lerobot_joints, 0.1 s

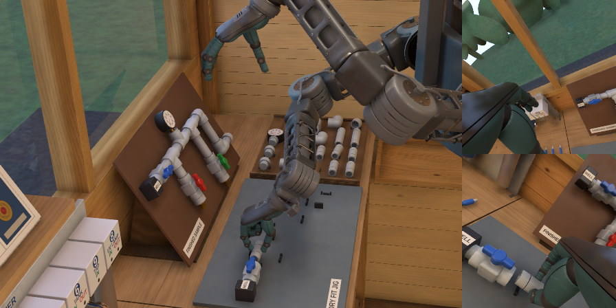R joints 65 3 -92 80 29 -89 101, 531 84 57, 0 0 -100, 95 -32 0, 7, tips 16 32 124, 15 62 125, 7 45 63, -10 43 56. L joints 111 34 -69 88 -104 101 -130, 566 143 554, 0 0 -100, -100 0 0, 96, tips 15 12 123, 21 -106 124, 4 -106 125, -13 -107 122. Torso joints 629. Base. Camera 686 1536 1107, -6 -88 -47, -99 10 -5
{"right_j1.pos": 65.3, "right_j2.pos": 2.7, "right_j3.pos": -91.7, "right_j4.pos": 80.2, "right_j5.pos": 29.5, "right_j6.pos": -89.4, "right_j7.pos": 100.5, "right_grip.pos": 7, "right_thumb_x.pos": 15.6, "right_thumb_y.pos": 31.6, "right_thumb_z.pos": 124.0, "right_index_x.pos": 15.3, "right_index_y.pos": 62.3, "right_index_z.pos": 124.9, "right_middle_x.pos": 6.8, "right_middle_y.pos": 45.0, "right_middle_z.pos": 63.0, "right_ring_x.pos": -10.2, "right_ring_y.pos": 43.2, "right_ring_z.pos": 55.7, "left_j1.pos": 111.1, "left_j2.pos": 34.0, "left_j3.pos": -69.5, "left_j4.pos": 88.0, "left_j5.pos": -103.7, "left_j6.pos": 100.8, "left_j7.pos": -129.6, "left_grip.pos": 100, "left_thumb_x.pos": 15.1, "left_thumb_y.pos": 12.0, "left_thumb_z.pos": 123.1, "left_index_x.pos": 21.1, "left_index_y.pos": -105.6, "left_index_z.pos": 124.2, "left_middle_x.pos": 4.0, "left_middle_y.pos": -106.2, "left_middle_z.pos": 125.3, "left_ring_x.pos": -12.6, "left_ring_y.pos": -106.9, "left_ring_z.pos": 121.5, "t1.pos": 629.2, "forward.pos": 0.0, "left.pos": 0.0, "turn_left.pos": 0.0}

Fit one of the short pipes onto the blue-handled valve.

{"right_j1.pos": 65.7, "right_j2.pos": 2.8, "right_j3.pos": -92.1, "right_j4.pos": 80.3, "right_j5.pos": 29.9, "right_j6.pos": -89.2, "right_j7.pos": 100.8, "right_grip.pos": 0, "right_thumb_x.pos": 16.8, "right_thumb_y.pos": 46.4, "right_thumb_z.pos": 119.1, "right_index_x.pos": 17.3, "right_index_y.pos": 47.4, "right_index_z.pos": 120.0, "right_middle_x.pos": 6.8, "right_middle_y.pos": 44.2, "right_middle_z.pos": 63.7, "right_ring_x.pos": -10.2, "right_ring_y.pos": 43.3, "right_ring_z.pos": 55.6, "left_j1.pos": 111.1, "left_j2.pos": 34.0, "left_j3.pos": -69.4, "left_j4.pos": 88.0, "left_j5.pos": -103.7, "left_j6.pos": 100.8, "left_j7.pos": -129.6, "left_grip.pos": 100, "left_thumb_x.pos": 15.0, "left_thumb_y.pos": 11.9, "left_thumb_z.pos": 123.1, "left_index_x.pos": 21.1, "left_index_y.pos": -105.6, "left_index_z.pos": 124.2, "left_middle_x.pos": 4.0, "left_middle_y.pos": -106.2, "left_middle_z.pos": 125.3, "left_ring_x.pos": -12.6, "left_ring_y.pos": -106.9, "left_ring_z.pos": 121.5, "t1.pos": 629.3, "forward.pos": 0.2, "left.pos": 0.2, "turn_left.pos": 0.0}
